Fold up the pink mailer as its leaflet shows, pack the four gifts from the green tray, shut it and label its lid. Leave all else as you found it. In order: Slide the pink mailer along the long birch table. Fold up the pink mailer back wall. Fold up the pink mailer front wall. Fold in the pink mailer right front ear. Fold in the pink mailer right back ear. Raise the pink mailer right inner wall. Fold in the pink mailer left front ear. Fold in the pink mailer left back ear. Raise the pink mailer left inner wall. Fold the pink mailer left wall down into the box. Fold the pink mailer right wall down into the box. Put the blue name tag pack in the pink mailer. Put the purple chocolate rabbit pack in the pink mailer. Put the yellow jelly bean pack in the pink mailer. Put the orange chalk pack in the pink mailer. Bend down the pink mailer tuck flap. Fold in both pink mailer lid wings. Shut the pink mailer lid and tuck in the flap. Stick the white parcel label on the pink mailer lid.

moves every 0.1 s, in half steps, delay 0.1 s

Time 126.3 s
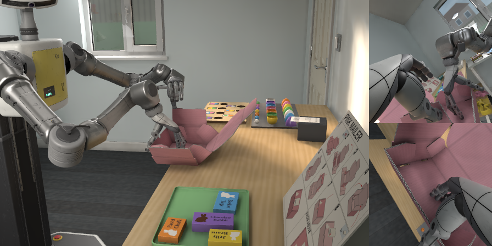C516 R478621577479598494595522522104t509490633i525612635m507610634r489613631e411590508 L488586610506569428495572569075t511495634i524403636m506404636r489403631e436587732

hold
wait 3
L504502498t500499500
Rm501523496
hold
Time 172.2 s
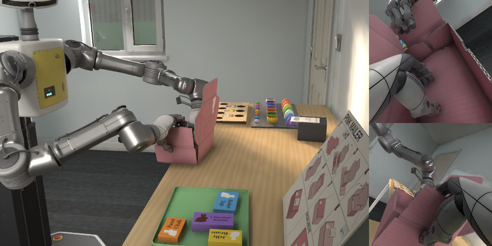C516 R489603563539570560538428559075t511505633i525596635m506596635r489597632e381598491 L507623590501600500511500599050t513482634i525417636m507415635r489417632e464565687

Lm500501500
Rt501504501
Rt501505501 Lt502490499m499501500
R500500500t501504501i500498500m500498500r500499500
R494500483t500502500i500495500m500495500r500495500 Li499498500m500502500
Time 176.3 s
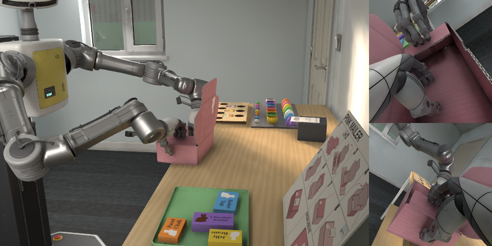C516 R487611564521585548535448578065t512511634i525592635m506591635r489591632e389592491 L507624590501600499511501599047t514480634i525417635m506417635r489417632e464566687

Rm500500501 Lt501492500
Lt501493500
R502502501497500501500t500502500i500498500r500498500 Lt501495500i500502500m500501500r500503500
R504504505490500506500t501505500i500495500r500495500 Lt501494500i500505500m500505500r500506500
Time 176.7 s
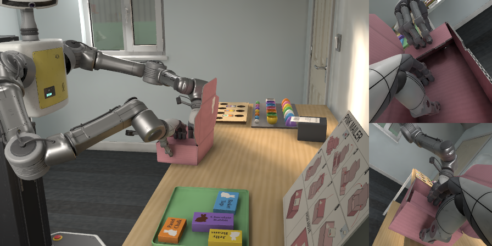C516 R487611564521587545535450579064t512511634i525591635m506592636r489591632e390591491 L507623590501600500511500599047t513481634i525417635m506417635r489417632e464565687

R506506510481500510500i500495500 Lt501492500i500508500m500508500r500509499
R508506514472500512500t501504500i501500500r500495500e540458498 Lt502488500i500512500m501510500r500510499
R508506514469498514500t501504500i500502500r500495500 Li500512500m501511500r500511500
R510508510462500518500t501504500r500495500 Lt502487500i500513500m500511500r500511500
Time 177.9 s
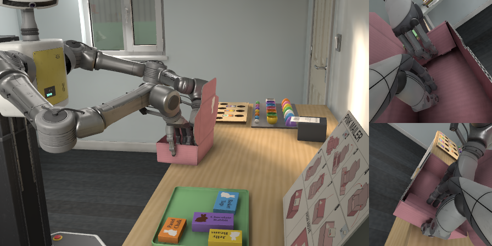C516 R490617564499600496540504592045t514523634i525583635m506586635r489584631e410574495 L508624591501600501511499599000t518457631i523447632m506445633r489438631e464565687

R502508488494496503500t500506499m500497500 Lt502475488i499510495m500504498
Rt499504499i500495499m500497500 Lt502478490m500501499
Rt499503499i500495499m500497500r500499500 Lt501481492i498508497m500499500
R501500498t499503500 Lt498509504i501492504m500491504
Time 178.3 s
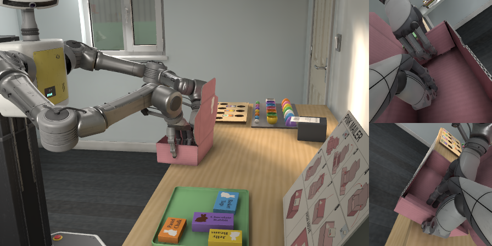C516 R490618562497600494538507592040t515527633i525581635m506584635r489583631e411573496 L507624590501600500511500599000t518454630i524446632m506447631r489438631e464566687

Rt499505500i500496500 Lt498507504i501492503
Rt499506499i500495500m500497500r500499500 Lt499499501i501497501m500497502
Rt499508498i499494499m500496499 L500500500500500500500t500492498i500502500m500501500
Rt499509498i499493499m500496499r500498500 Lt500490496i499504498m500502499
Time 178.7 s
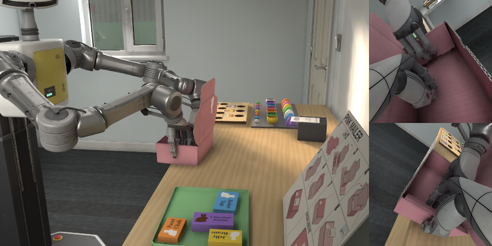C516 R490618562497600494539507592036t515528634i525579635m506582635r489582631e411573495 L507624590501600500511500599000t518455632i524443634m506442634r489438631e464566687

Rt499510498i499493499m500496499 Lt500490496
Rt499511498r500498500 Lt500491496i499504498
Rt499512497i500493499m500497500r500498500 Lt500491497
Rt499513497i500493499m500497500r500498500 Lt500492497
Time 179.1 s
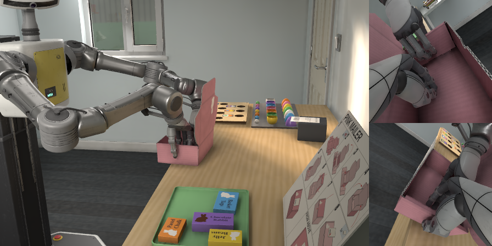C516 R491618562497600494539507592031t515530633i525576635m506578635r489580631e411573495 L508624590501600499511501599000t518453632i524443633m506443633r489438631e464566688

Rt499514496i500492499m500497500r500497500 Lt499507503i501496502m500496502
Rt499516496i499492499m500497500 L498502503
R497498510503502499500t498516495i499492498m500496499r500497499 L496512507t499507503
R494498515506504497500t498516496i499491498m500495499r500497499 L496526511502500501500t499506502i500497501
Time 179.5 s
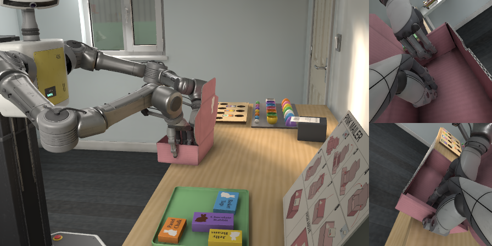C516 R490618562497600494539507592023t516534633i525572635m506575635r489577631e410573495 L508624590501600499511501599000t518456633i525441635m506440635r489438631e464566688

R496500511501500498500t498517495i499491498 L495528513t499507502i500497501
R500504500494494503500t498520493m500496499 Lt499508502i500497501
R506506494490492506500t498521493i500492498r500499500 Lt498509502i501496501m501499500
R508508491491492504500t498521492i499490497m500496499 Lt498510502
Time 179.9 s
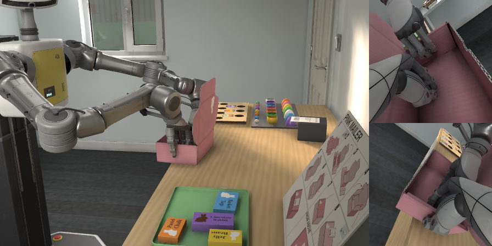C516 R490618562497600493538508592019t516536633i524570635m507572634r489574630e410573495 L507624590501600499511501599000t518456633i524441635m506439635r489438631e464566688

R506508490t498521492i499488497m500495499r500498500 Lt498511503i501496502m501499501
R505508491500496500500t498521492i499487496 L498528508t498512503i501496502m500499501
R505506491504498498500t497522492i499486496m499494499r500498500 Lt498513503
R505506491505498499500t497523491i498485496m499493498r500498500 Lt497514503i501495502
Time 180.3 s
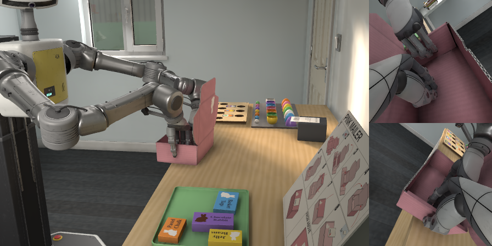C516 R490618562497600493534508594018t516537633i525571635m507572634r489572630e411573496 L507624590501600499511501599000t518456633i525441635m507439635r489438631e464566688

R505506491505496499500t497523491 Li501494502
R506506494504496498500t497524490i498484495m500493498r500497500 L499526511t497515503m500498501
R505506496501498498500t497524490i498483495m500492498 L499508511t497516503i501493502
R505504496t497525489i498482494r500497499 L497484510i501492502
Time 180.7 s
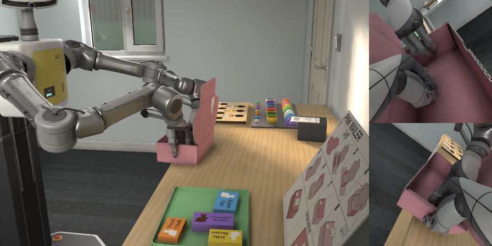C516 R490618561499600497533503594017t517538633i525571635m507572634r489571631e410574495 L507623591500600499511501599005t517460634i525439635m507438635r489438631e464566688

R502504497500500500500t497526488m500492497r500496499 L498444508t498513503
Rt497527488i498482494 L496402502t500502501i500501500
Rt497528487m500492497 L488386500495492497500t501491499i500504499m500501500e510440522
Rt497529487i498482494 L480394498490484494500t502489498i500504499e505450535
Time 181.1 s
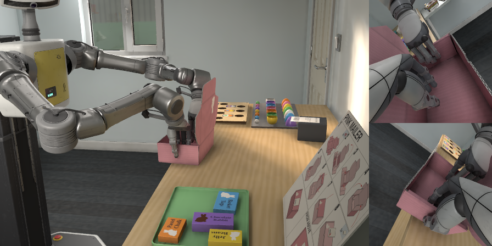C516 R491618561499600497533503594017t517538632i525571635m507571634r489571631e410574495 L507608591501600499509501600015t515469636i525436636m507438636r489438631e466558692

Rt497531486i498479493m499490497r500496499 L468426496484470488500i500503499e493484553
Rt497532485 L455462490477458484500t501496499e480526563
Rt497532485m499489497r500495499 L442486488469450482500e469572558
Rt497533484m500490496 L433494485465446480500e457620540
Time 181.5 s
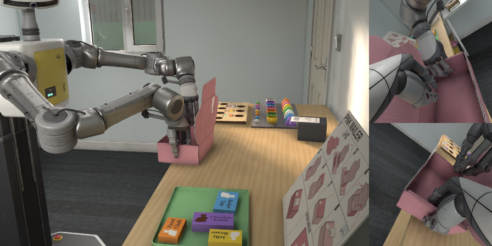C516 R491618561499600497533503594016t517538633i526570635m506571634r489570631e410573495 L501598589511599488487513598006t517461634i525439635m507439636r489438631e464556701

Rt496533484 L427496479462442478500
R498504499t496533484r500496499 L423496477459436474500
Rt495531485i497483494r500496499 L423496477458432473500
Rt495531485i497483493m499492497 L422496476456430472500
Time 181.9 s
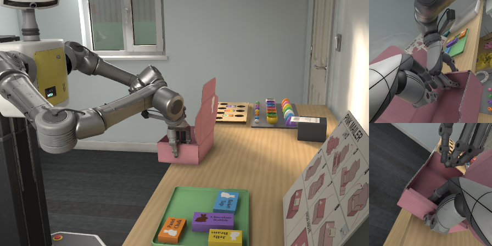C516 R491618560499600497533503594006t518544631i525565634m507566633r489567630e410574495 L486596584539588472450546574005t517460634i525439635m507439636r489438631e449594699

Rt494527487i497483494r500496499 L424496475458432473500
Rt493525488m500493498 L428496477462436474500e393616386
Rt493526488i498483494m500492498r500496499 L439498481471446479500e413576402
Rt493526487i498482493 L455500486478460485500e439546429
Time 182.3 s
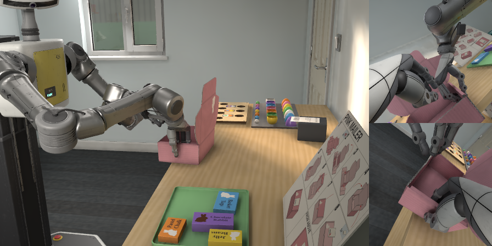C516 R491619561499600497532503595004t518545631i524565634m507565633r489566630e410574495 L473594579565571473437570533005t517460634i525439635m507439636r489438631e428619678

R499502502t492527486m500492497 L474502492487476490500
Rt492527486m500491497r500496499 L489502496
Rt492527486i498482493
Rt492528486m499492497 L499500502
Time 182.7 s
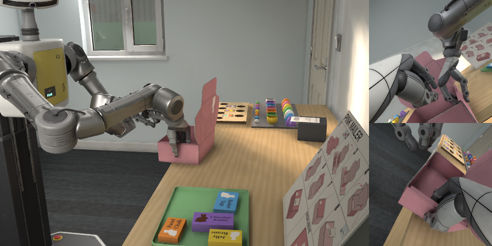C516 R491618561499600497532503595004t518545631i525564634m507565633r489565630e410574495 L470594578570567476437575522005t517460634i525439635m507439636r489438631e424622673

Rt492528486r500496499
Rt492528486
Rt492528485r500495498
Rt492528485 L501498505
Rt492528486
Rt492528486 L500500504
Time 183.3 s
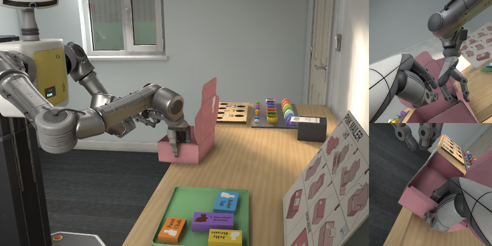C516 R491618561499600497532503595004t518544631i526564634m506565633r489565630e410574495 L470594579570567476437574522005t517460634i525439635m507439636r489438631e424622673

Rt492528486
Rt492528485
Rt492528485 L499498502
Rt492528486 B505499500
Rt492528486i497483493m500492496 B515496500
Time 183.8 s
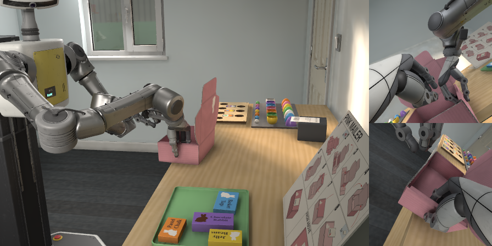C516 R491618561499600497532503595004t518544631i526564634m506565633r489565630e410574495 L470594579570567476437574522005t517460634i525439635m507439636r489438631e424622673

Rt492528486 B528493499
Rt492528485 B538491499
Rt492528486i496484494 B546489500
Rt492528486m499492497 B551488500
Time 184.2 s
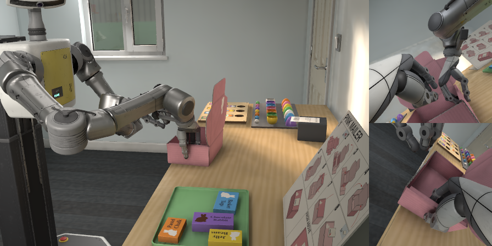C516 R504618554499600497533503595004t518544632i526564634m507564633r489565630e423574489 L484594572570567476437574522005t517460634i525439635m507439636r489438631e437622666

Rt492528486 B552487500
Rt492528486i497483493 B550488499
Rt492528486 B546489500
Rt492528486 B539491500
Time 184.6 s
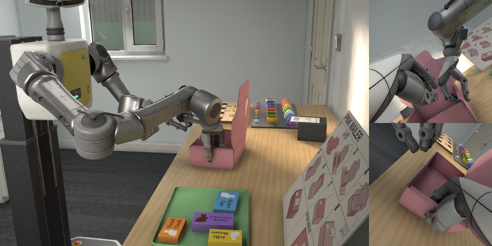C516 R521618546499600497533503594004t518544632i525564635m506564633r489564630e438574481 L501594564570567476437574522005t517460634i525439635m507439636r489438631e452622659

Rt492528486 B530493500
Rt492528486 B518495499
Rt492528486
Rt492528486
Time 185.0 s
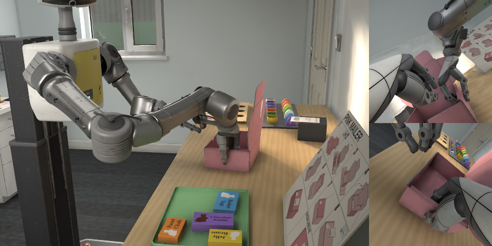C516 R532618541499600497533503594004t518544631i525564635m506564633r489564630e450573476 L511594559570567476437574522005t517460634i525439635m507439636r489438631e464622654

Rt492529485i498481492m500491496
Rt492529485
Rt492529485
Rt492529485i496483493
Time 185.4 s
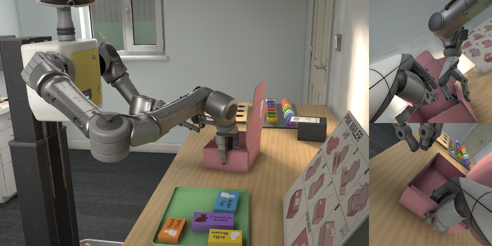C516 R531618541499600497533503594003t518544632i527564635m507564633r489563630e450574475 L510594559570567475437574522005t517460634i525439635m507439636r489438631e464622653

Rt492529485
Rt492529485
Rt492529486i497482493
Rt492529486
R499498502t492528487i497483494m499492497
R505498499500496500500t490522490i497487495m499494498r500497499 L508502491500496500500
R515500497500490500500t491518492i498489496m500495498r500498499 L518508476500492500500
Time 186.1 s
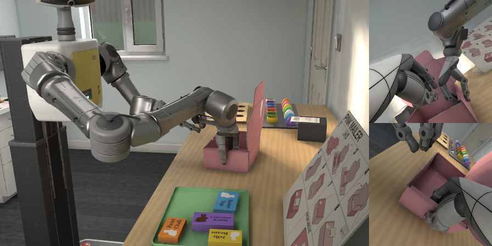C516 R531618541499600497533503594004t518544632i526564635m507564633r489564630e450574476 L511594559570567476437574522005t517460634i525439635m507439636r489438631e464622653

R524500495500486500500t491516493i499490496m500496498 L533516454500488500500
R524500495498482499500t492514494i499491497r500499500 L544522440500484500500
R524500495498482499500t492513495i499492497m500497499 L542520443500486500500e509482436
R521500496500484500500t493512496 L534514457498488499500e509482452
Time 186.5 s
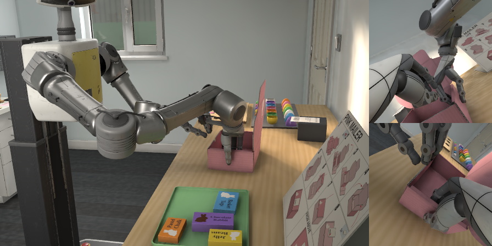C516 R535618540499600497524503597004t518543632i525564635m507564633r489564630e454572479 L517597551572567482435574517005t517460634i525439635m507439636r489438631e464621643

R514500499500490500500t493512496i499493498m500498499 L517508478
Rt493512496 L506502494
Rt493511496
Rt493511496
